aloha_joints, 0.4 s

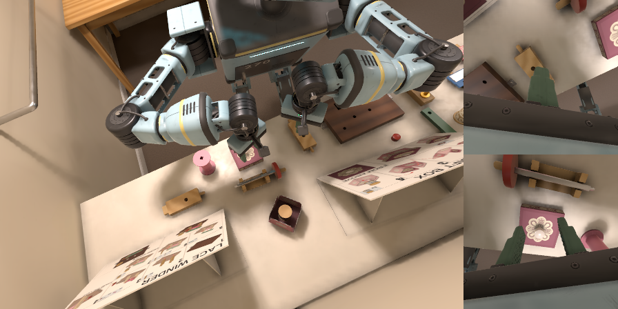R joints 126 43 -85 124 95 -95 -131, 421 -159 104, 2 -1 -100, 54 -84 2, 51. L joints 126 15 -79 111 96 -100 61, 404 7 132, 0 0 -100, -58 -81 0, 0. Torso joints 312. Base. Camera 766 -182 798, -45 -4 -89, 21 97 -15
[2.193, 0.263, -1.383, 1.934, 1.681, -1.743, 1.060, 0.00, 2.207, 0.744, -1.481, 2.165, 1.658, -1.660, -2.292, 0.46, 0.312, 0.000, 0.000, 0.000]

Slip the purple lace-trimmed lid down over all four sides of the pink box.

[2.206, 0.264, -1.401, 1.930, 1.688, -1.727, 1.056, 0.00, 2.153, 0.818, -1.517, 2.332, 1.608, -1.618, -2.388, 0.47, 0.313, 0.000, 0.000, 0.000]
